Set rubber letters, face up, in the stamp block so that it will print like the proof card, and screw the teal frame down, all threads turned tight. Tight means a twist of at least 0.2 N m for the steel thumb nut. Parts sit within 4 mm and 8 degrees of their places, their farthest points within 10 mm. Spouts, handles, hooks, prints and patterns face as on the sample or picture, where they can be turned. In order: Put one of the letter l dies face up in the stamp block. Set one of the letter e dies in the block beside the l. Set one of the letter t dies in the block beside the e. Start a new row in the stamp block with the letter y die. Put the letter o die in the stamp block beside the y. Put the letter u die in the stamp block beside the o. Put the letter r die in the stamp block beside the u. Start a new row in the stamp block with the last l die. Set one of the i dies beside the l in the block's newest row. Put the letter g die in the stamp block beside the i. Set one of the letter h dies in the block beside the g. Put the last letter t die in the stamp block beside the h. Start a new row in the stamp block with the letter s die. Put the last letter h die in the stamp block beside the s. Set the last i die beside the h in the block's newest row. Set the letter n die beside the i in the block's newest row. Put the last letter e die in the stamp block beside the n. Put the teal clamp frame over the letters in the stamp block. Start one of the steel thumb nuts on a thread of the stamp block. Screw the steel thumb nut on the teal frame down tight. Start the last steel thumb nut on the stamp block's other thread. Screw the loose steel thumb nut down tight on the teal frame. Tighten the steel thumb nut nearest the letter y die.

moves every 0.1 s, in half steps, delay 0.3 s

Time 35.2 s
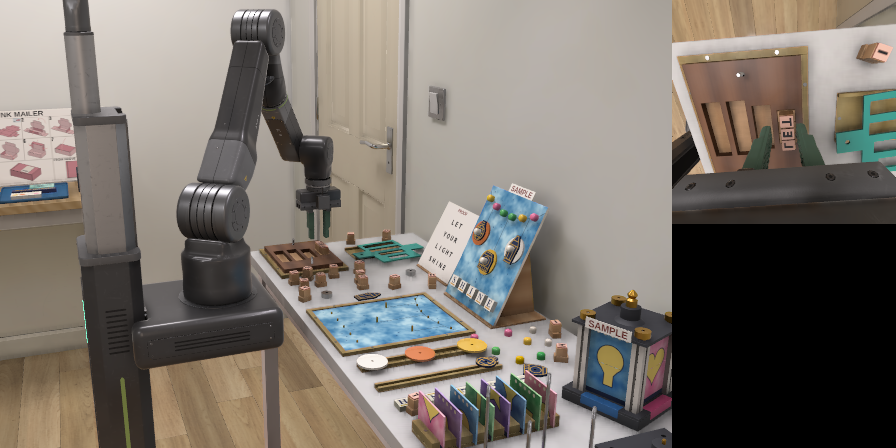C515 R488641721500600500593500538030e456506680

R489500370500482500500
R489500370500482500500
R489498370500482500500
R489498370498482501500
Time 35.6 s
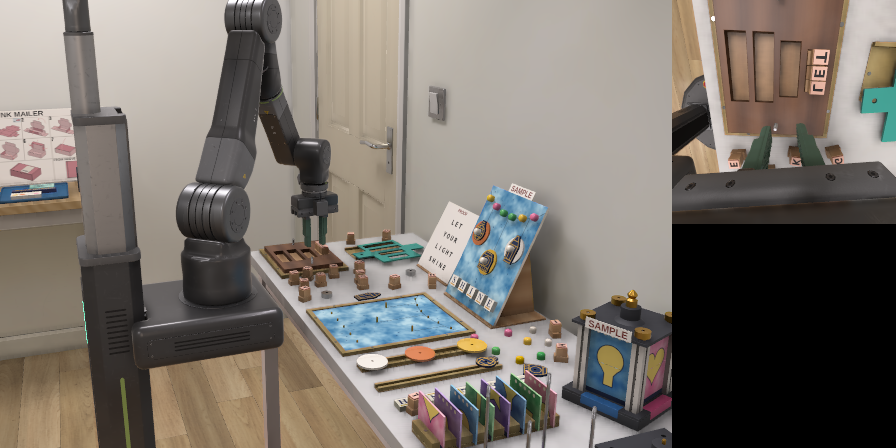C515 R486640697500600500587500549030e455499667

R488502372498482501500
R488504377499484498500
R492508396499486498500
R494518426498490501500
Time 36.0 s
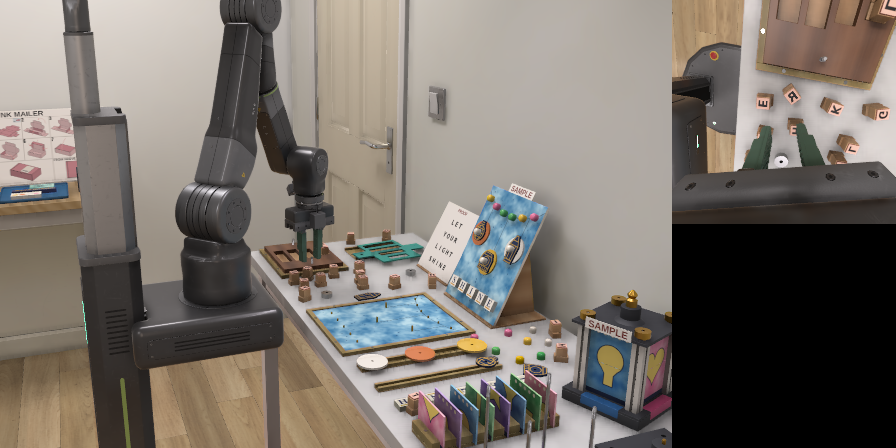C515 R483641665499600501579500561030e456494655

R497522456498494501500
R499518482
R500512496
hold
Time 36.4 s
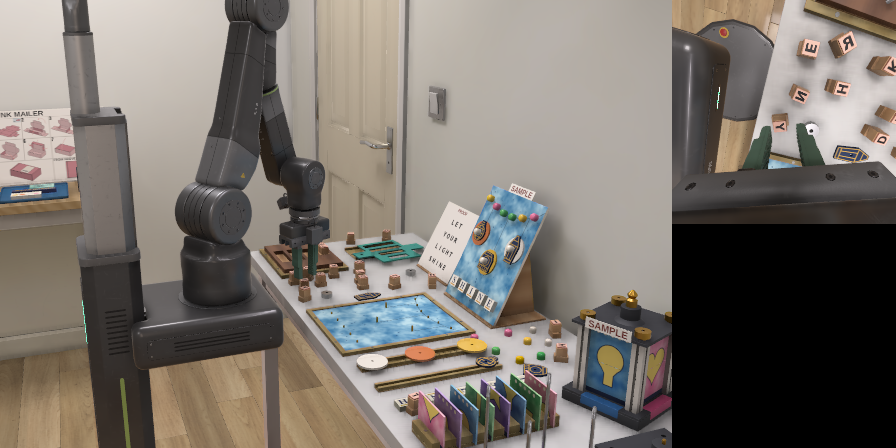C515 R482644651499600500575500567030e462495652

hold
hold
hold
R500500500
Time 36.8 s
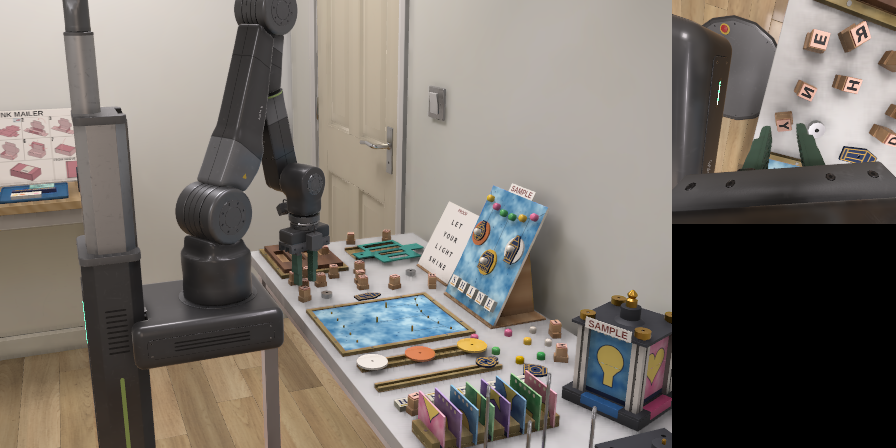C515 R482645651500600500575500567030e464496654

hold
R500500500
hold
R500500500
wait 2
R500504500
R498508501
R498514501
R497520499
R499522498
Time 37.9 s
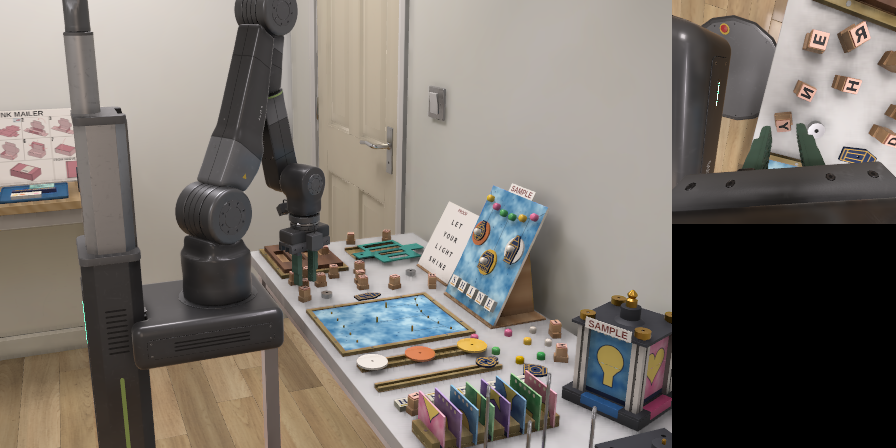C515 R482646651500600500575500567030e465497656

R500520500
R500516500
R499510498
R499504498
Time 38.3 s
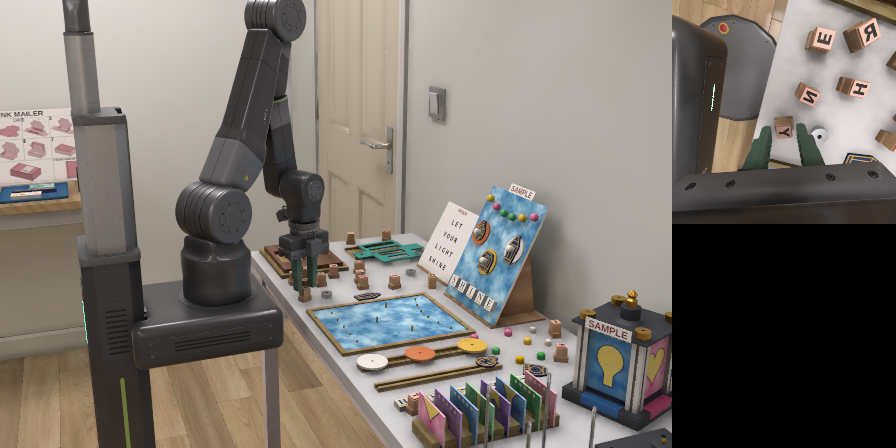C515 R481651651499600500575500567030e470501663

hold
hold
R500500500500498500470
hold
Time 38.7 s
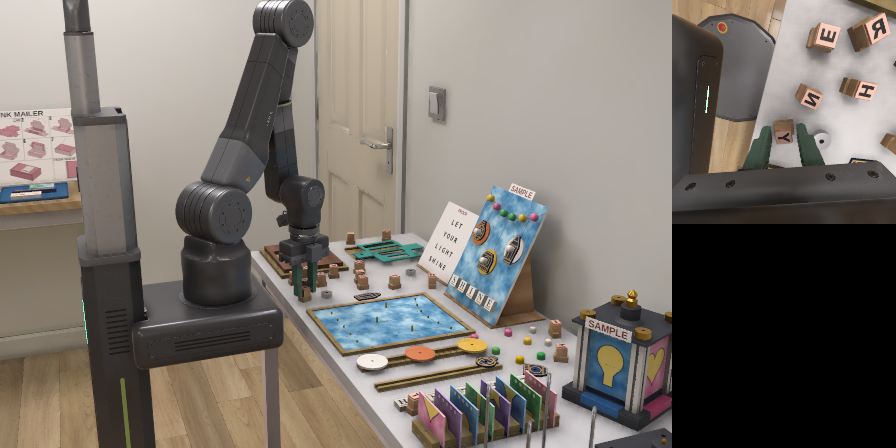C515 R481652651500600500575500566030e472503665

hold
R499498498
hold
hold
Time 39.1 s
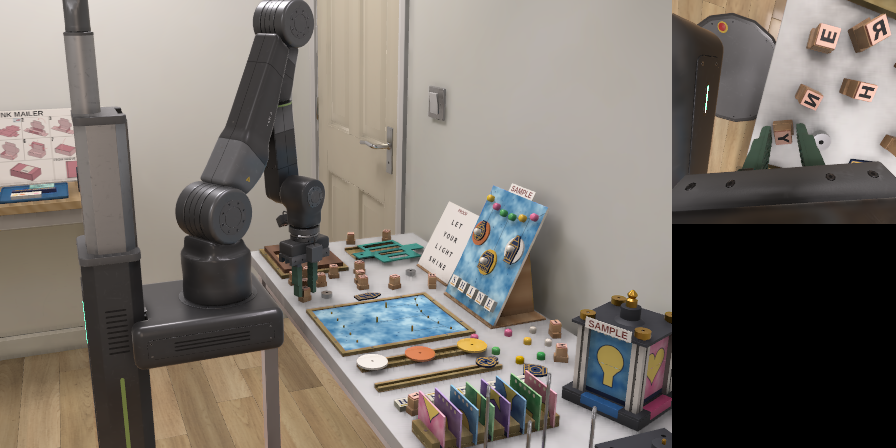C515 R481652651499600500574500567019e472503665

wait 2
R499490498
R499478498
R499458498
R500444504500502500500
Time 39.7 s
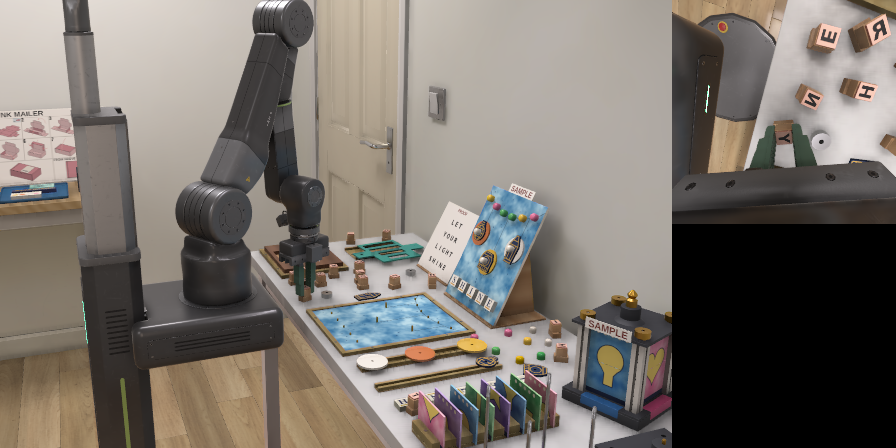C515 R481652651499600500574500567019e471502664

R500442521500504500500
R501448540500506500500
R503466573500512500500
R504484600500518500500
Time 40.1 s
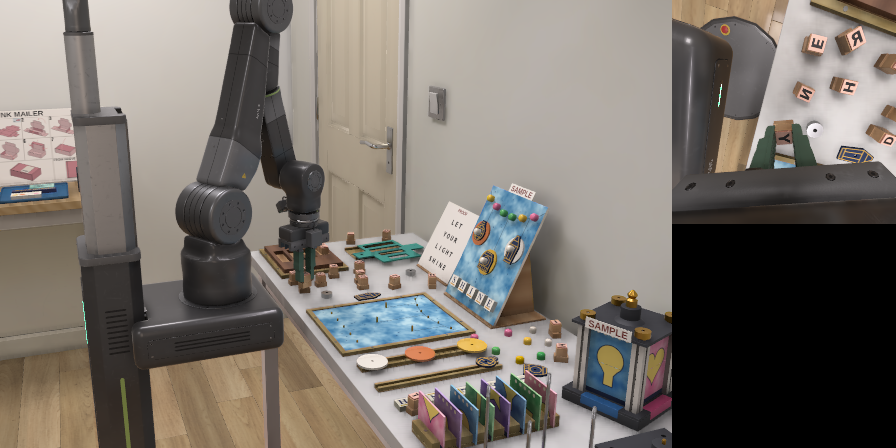C515 R481641653500600500575500566019e457493649

R504496618500520500500
R505498624502522499500
R505500627503522501500
R504500625503522501500
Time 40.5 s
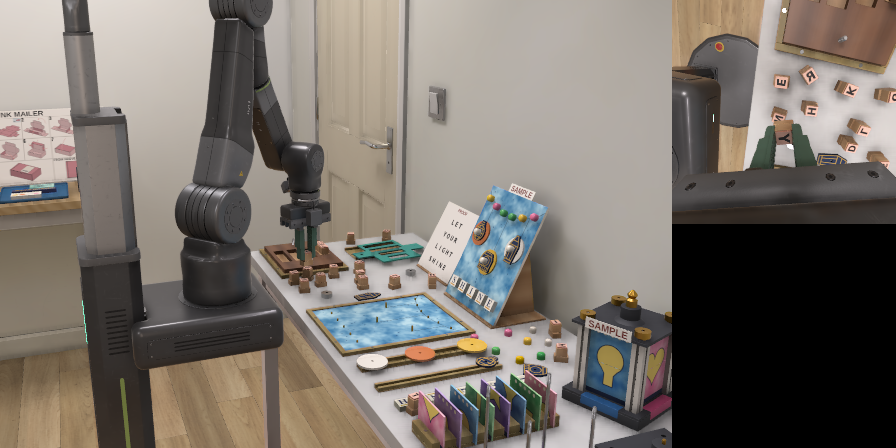C515 R482636677500600499584500555019e452493652

R505502620500520500500
R505504611500518500500
R503510589503516501500
R501516561503512501500
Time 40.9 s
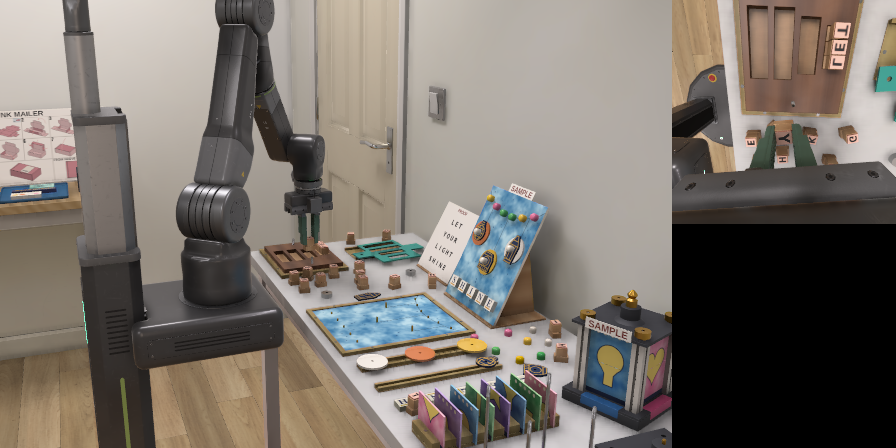C515 R483636701500600499591500542019e452498666

R502516529
R502512508
R500506500
hold
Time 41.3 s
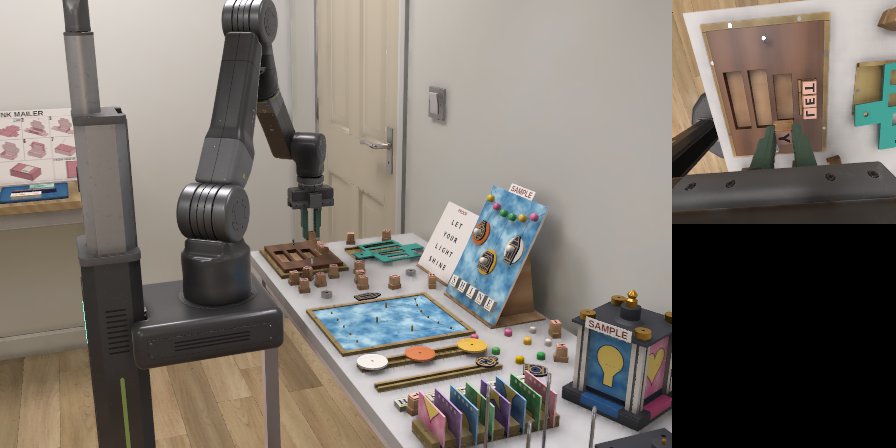C515 R483640716500600500594501534019e453503675

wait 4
R500498496
hold
hold
hold
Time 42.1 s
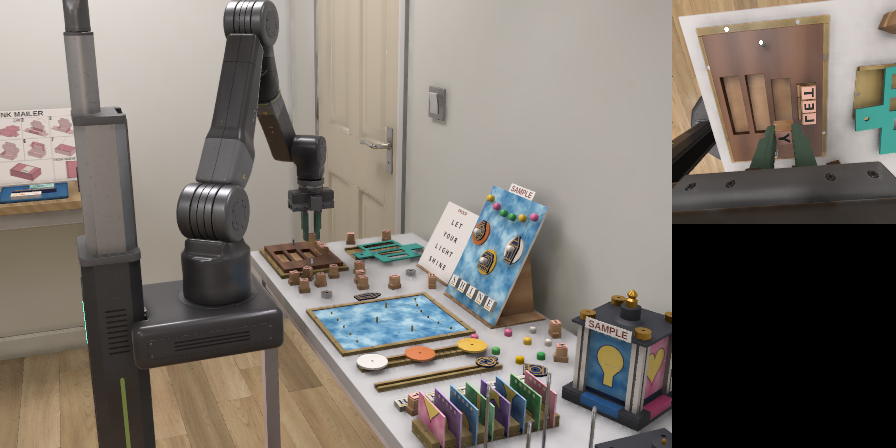C515 R483640716500600500594500534019e454503676

R501502497
R501508497
R500518496
R500526496
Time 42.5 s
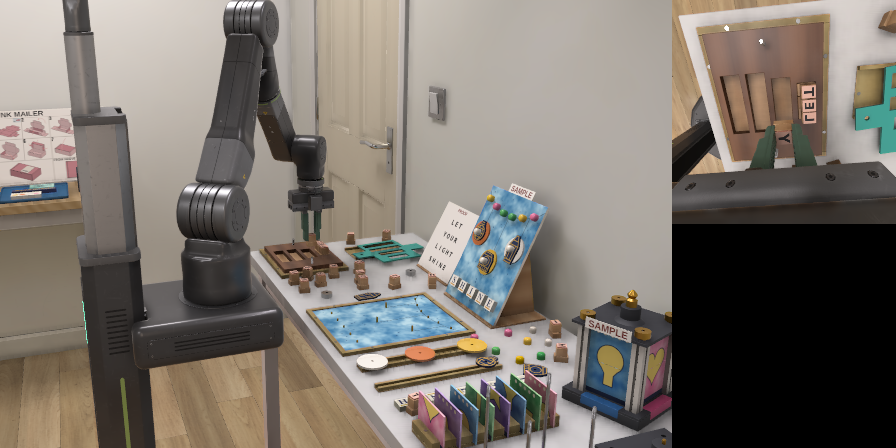C515 R483641715500600500594500534019e454503676

R501528497
R499524498
R500518496
R500514496
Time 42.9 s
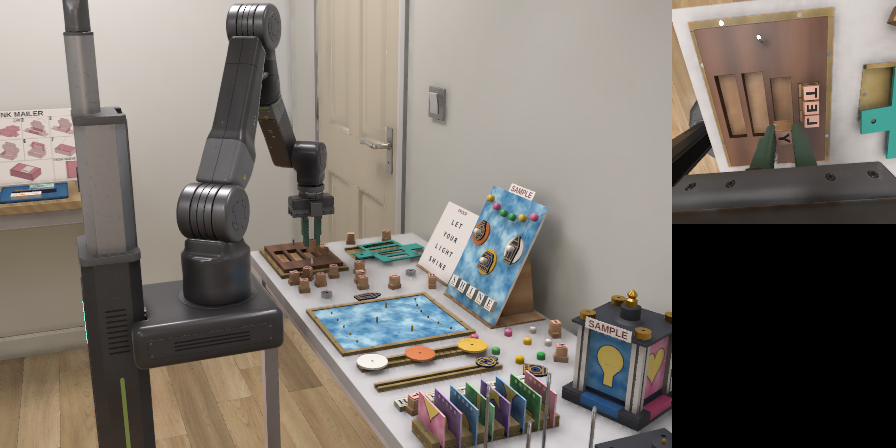C515 R484646715500600500594500534019e455506680

R502510495
R502508495
R500506496
hold
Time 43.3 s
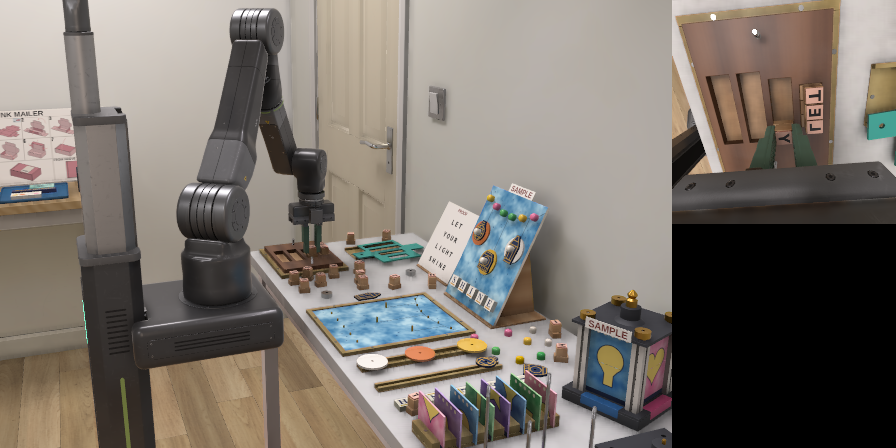C515 R484649715500600500594500534019e456508683

R501500497
R501500497
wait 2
R501500497500500500510
R501500497500500500505
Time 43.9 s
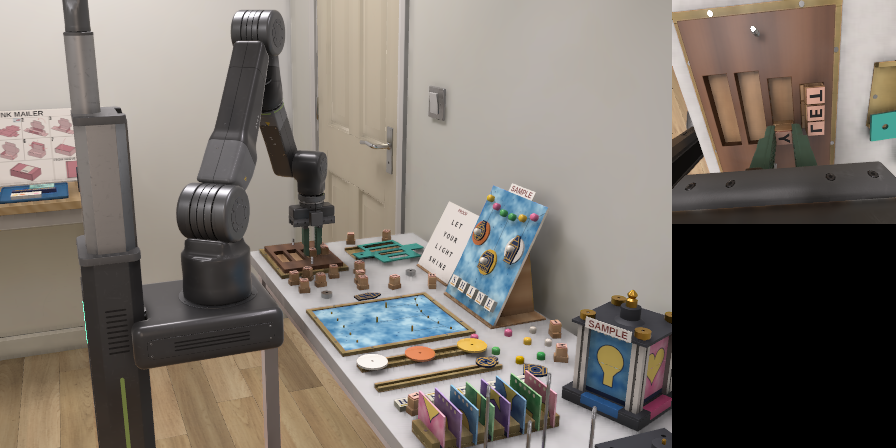C515 R484650715499600500594500534019e457508683

hold
hold
hold
hold
R499496498
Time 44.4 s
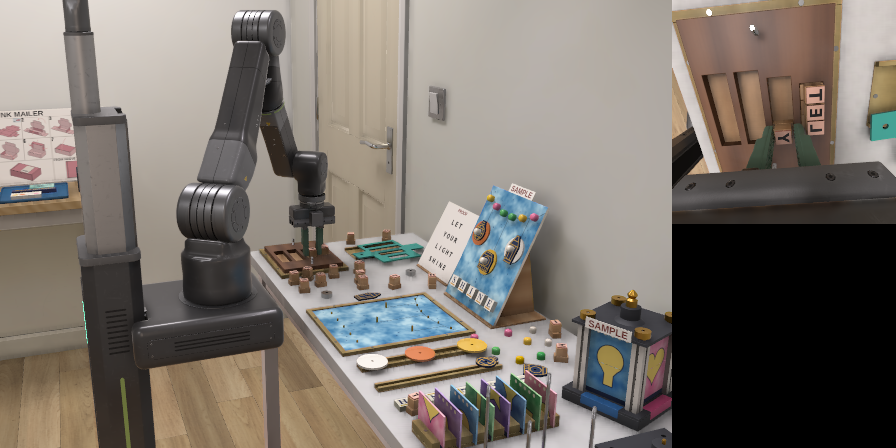C515 R484650714499600500594501534024e457509683

R499492498
R499482498
R499472498
R504466503500498500506
R513464511500496500500
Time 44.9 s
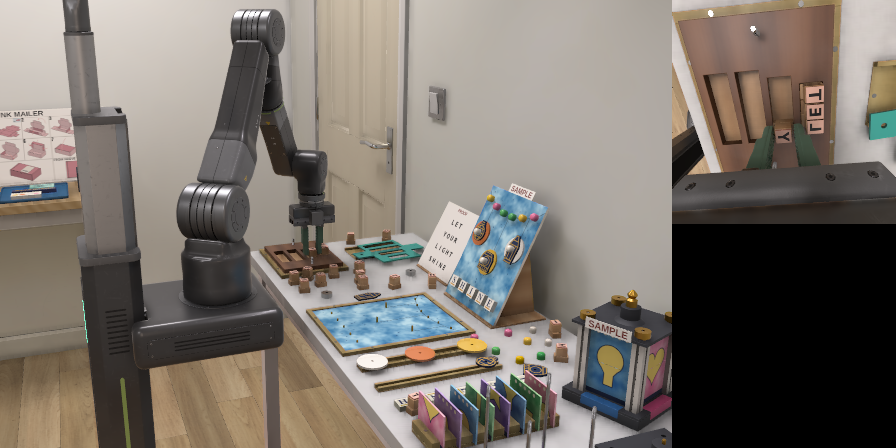C515 R484648714499600500594500534024e456507682

R530470527500488500500
R552480547502478499500
R571492564500472500500
R584498575500466500500
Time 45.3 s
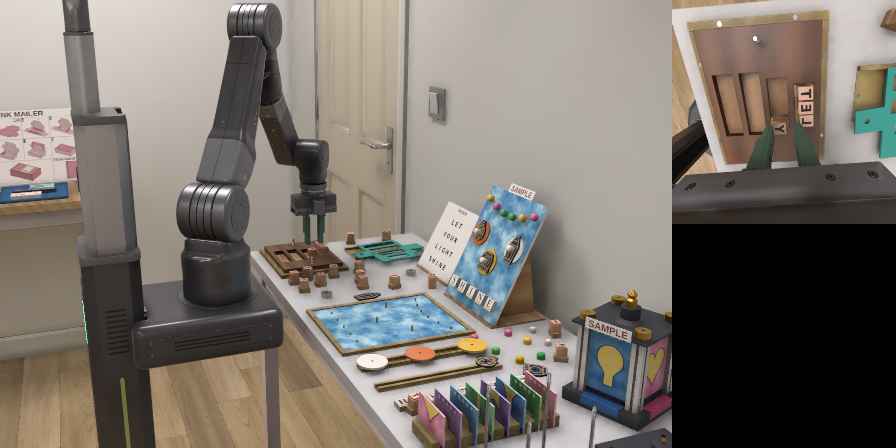C515 R488641719500600500591500541030e456505678

R589500582500464500500
R589498582502462499500
R589498582502462499500
R589498582501464497500
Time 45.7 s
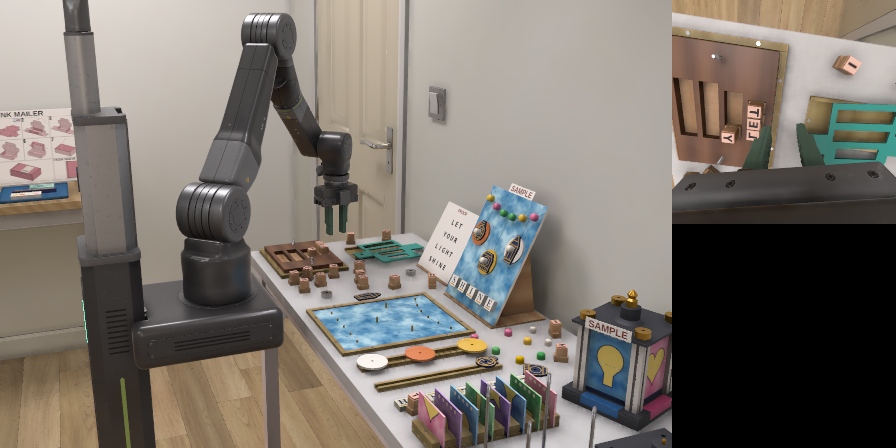C515 R507640736499600500578501563030e465513686

R586502579501464497500
R578504574500466500500
R566508560500472500500
R546516543502480499500
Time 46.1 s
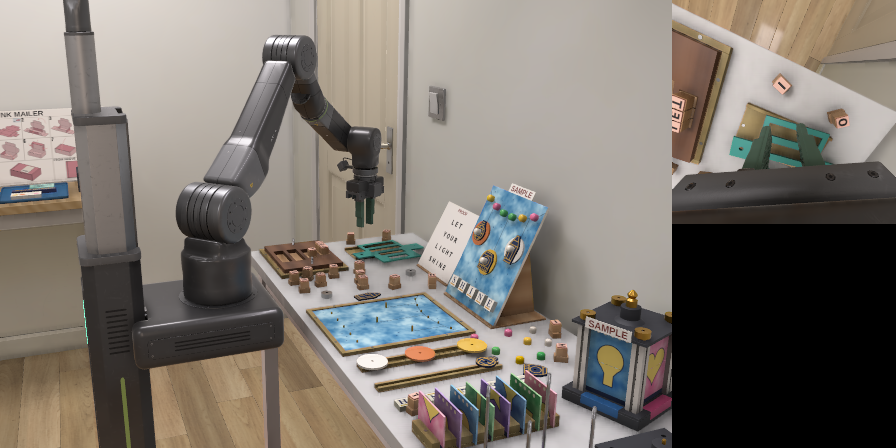C515 R526641754500600500557500582030e475526696

R527518524502490499500
R509514509502496499500
R500508500
R499502498
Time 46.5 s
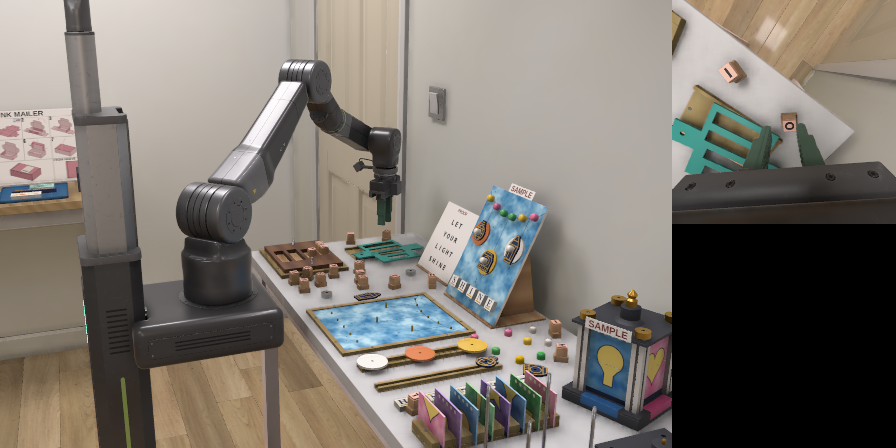C515 R535645763500600499547501589030e482539703

hold
hold
hold
R499500498500502500500
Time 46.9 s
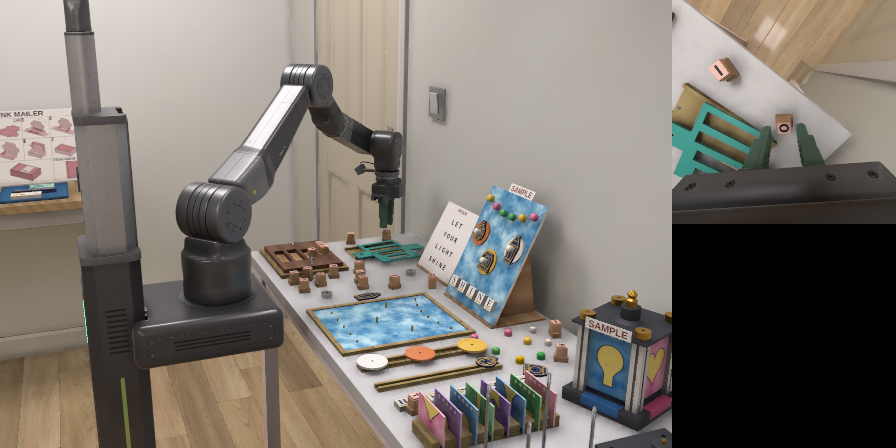C515 R535646763500600500546500589030e482540703

R501504497500504500500
R502510495500506500500
R503516494502506499500
R502522495502504499500
R501522497500502500500
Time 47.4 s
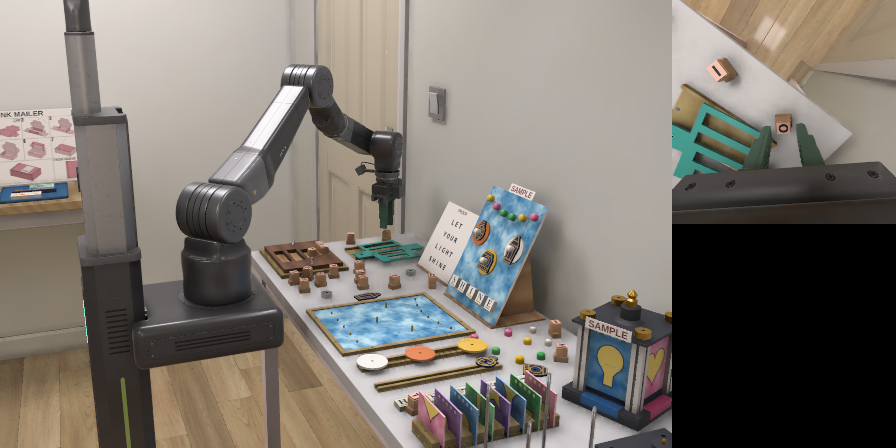C515 R536647763500600500549500587030e483540703

R499516498
R499508498
hold
R499500498
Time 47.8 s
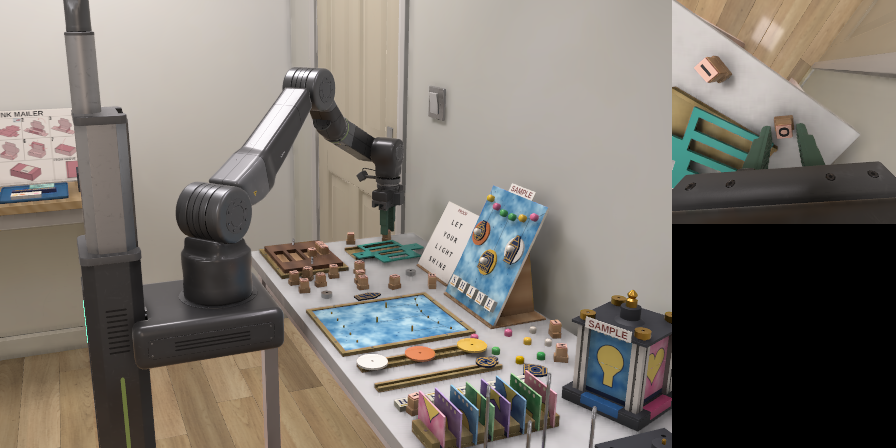C515 R536651762500600500550500586030e484543704

R499498498500500500470
hold
hold
hold
hold
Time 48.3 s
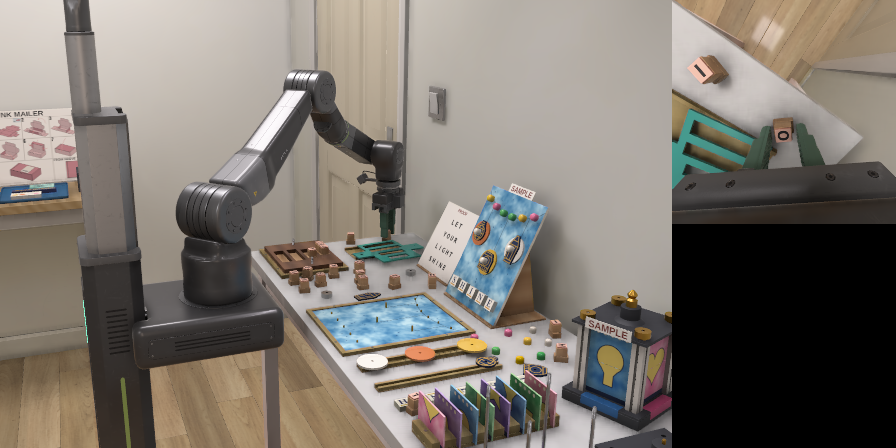C515 R536652763500600500550500586030e484543705

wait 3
R499490498
R499478498
R498458496
R495442496500498500500
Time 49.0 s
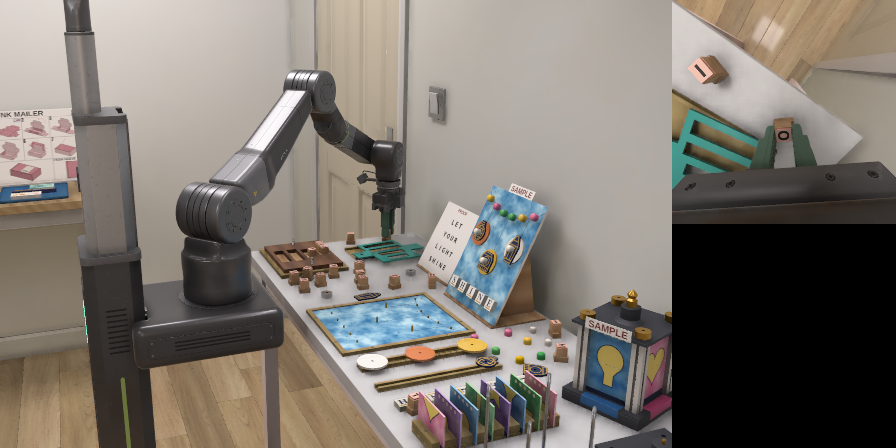C515 R536652763500600500550500586019e484543704

R488438491500486500500
R476446481500470500500
R458464464500448500500
R440480453500426500500
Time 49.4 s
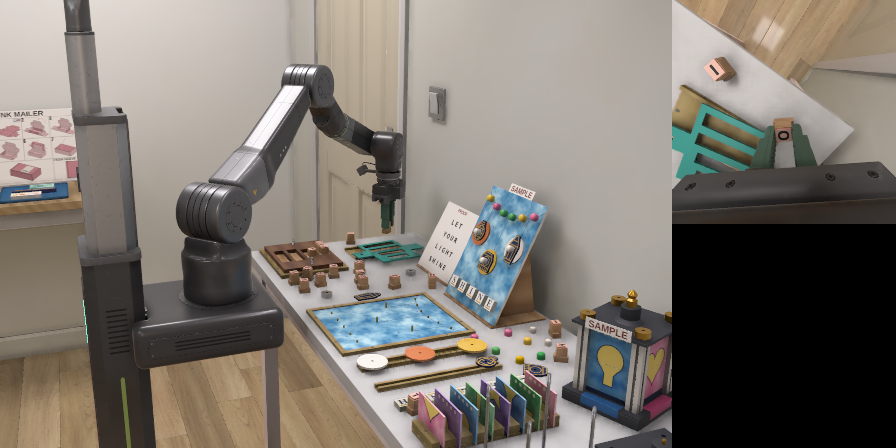C515 R535641762500600500546500589019e481536701

R429490445500412500500
R425496440500404500500
R424498439500402500500
R424498439498402501500
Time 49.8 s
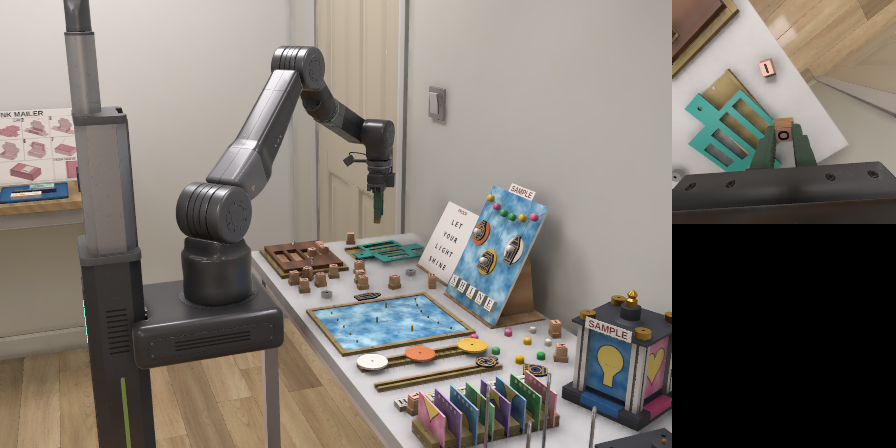C515 R523636753500600500496500600019e474524694

R422498440498402501500
R424498439500402500500
R424498439500402500500
R424498439498402501500
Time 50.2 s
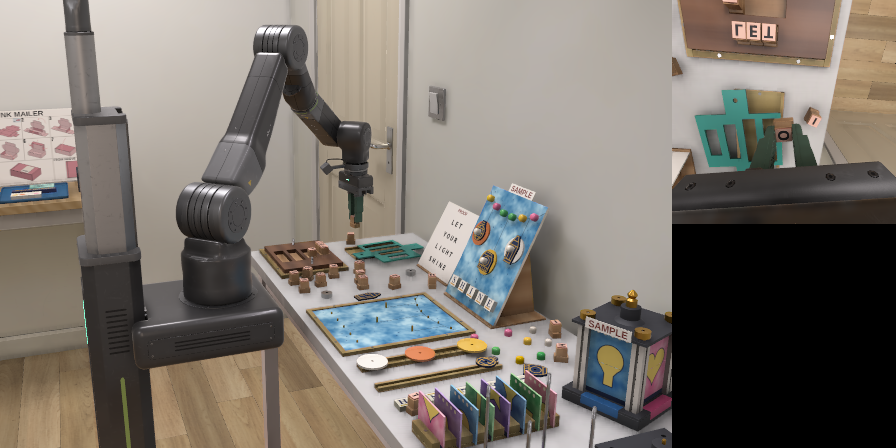C515 R507636740500600500429500571019e465513687

R426500442498406501500
R432502446500412500500
R447510456500432500500
R463516470500454500500
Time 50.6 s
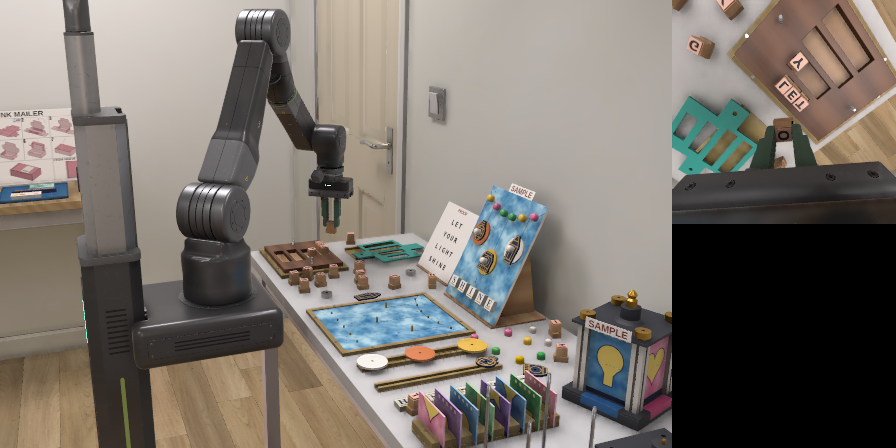C515 R492636728500600500401500513019e456505679

R481516485501474502500
R494512494
hold
hold
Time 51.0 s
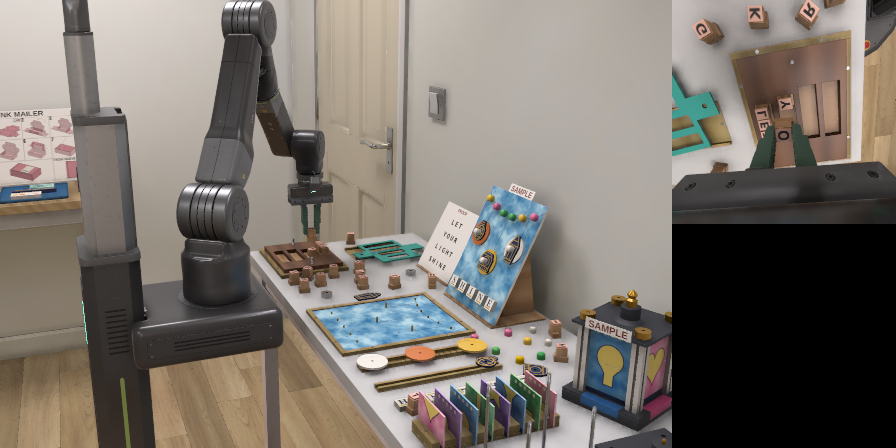C515 R482639720500600500406500467019e452504677

hold
R501504497
R501510497
R502518499
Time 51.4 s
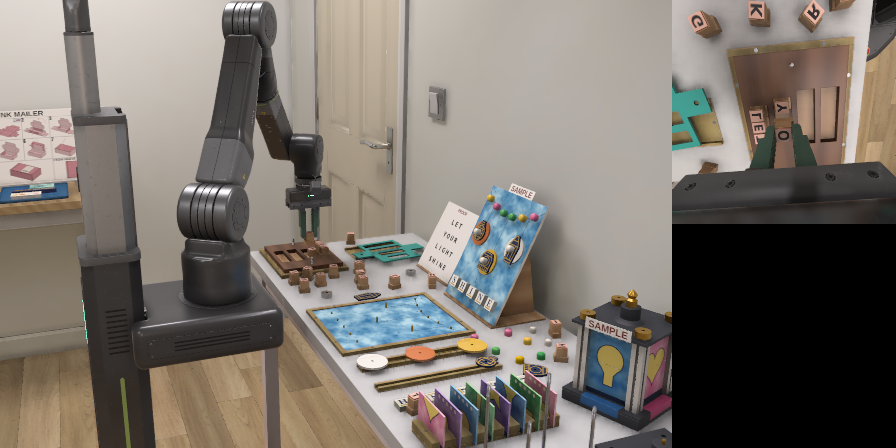C515 R482640720500600501406500466019e453504677

R500524500
R500526500
R500524496
R500518496
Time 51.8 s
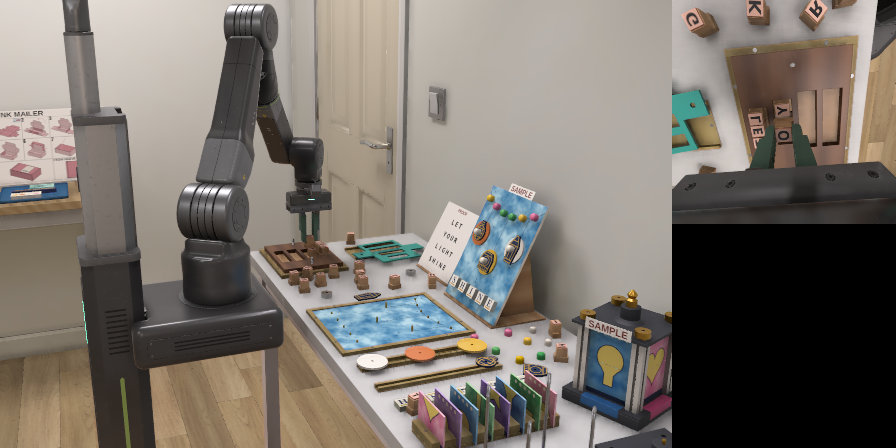C515 R482644720500600501406500467019e454506681

R500514496
R502512495
R502508495
R501504497
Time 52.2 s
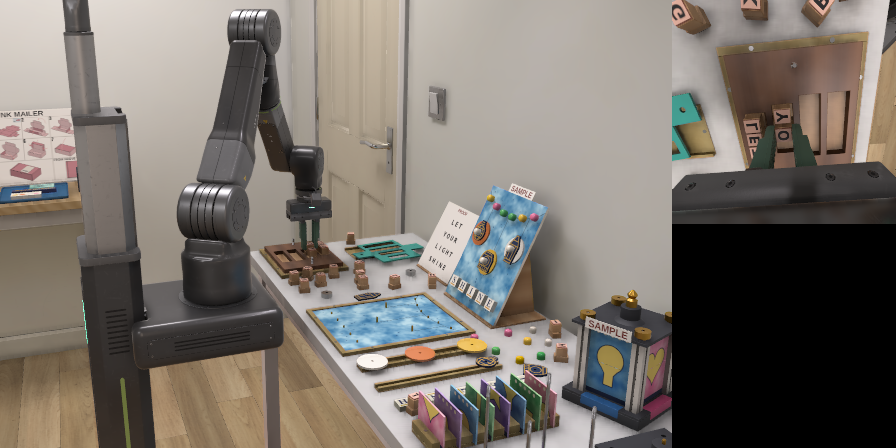C515 R482649720500600501406500467019e455509684

R501502497
R501502497
hold
hold
R501502497497500499510
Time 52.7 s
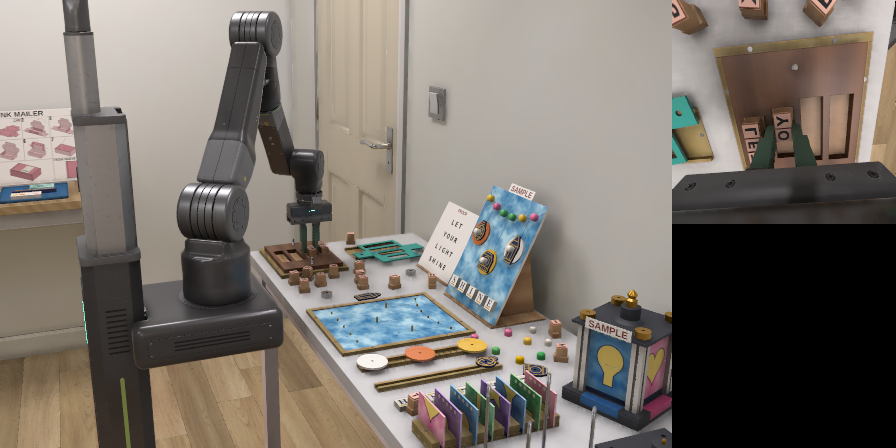C515 R482650719500600501406500467019e455509685

R501502497497500499505
R500502496500500500500
hold
R499500498
hold
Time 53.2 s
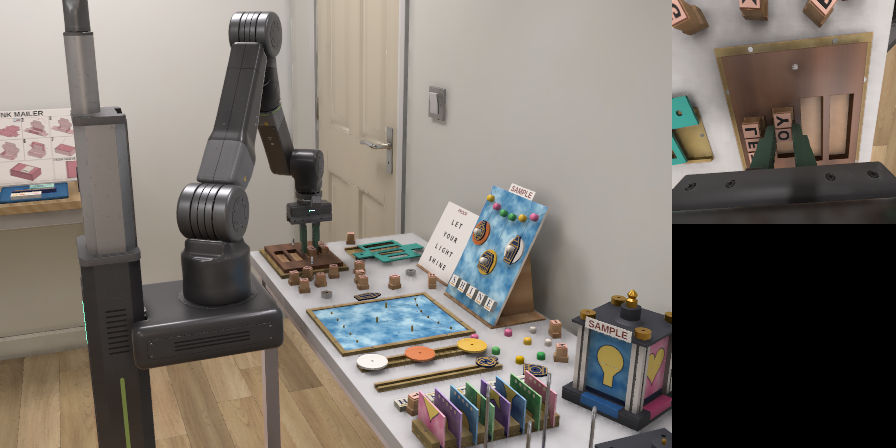C515 R482650719500600500406500466024e455510685

R499496498
R499490498
R499480498
R501470497
R508464494500504500506
